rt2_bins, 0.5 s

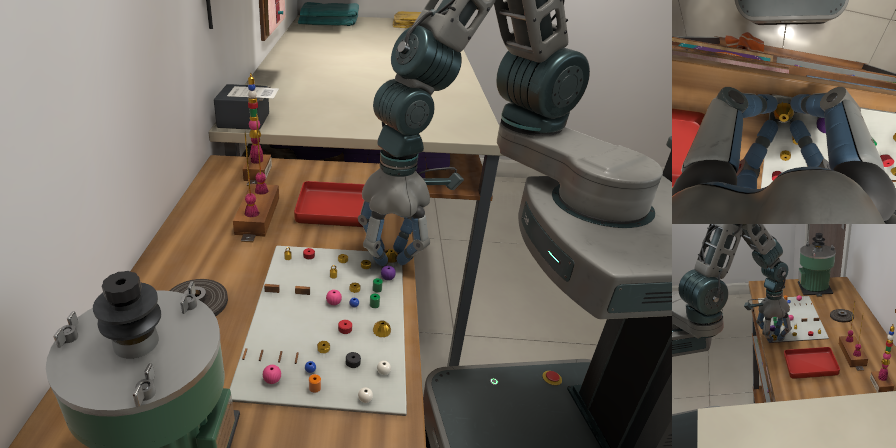R 401 -34 24, 0 0 -100, 72 70 0, 30, tips 0 -25 157, 25 0 157, 0 25 158, -25 0 158. Base. Camera 571 719 555, -8 -84 -53, -100 9 1

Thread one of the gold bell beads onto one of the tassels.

0 128 128 128 128 128 128 249 128 133 127 122 128 127 128 121 126 134 128 126 128 128 128
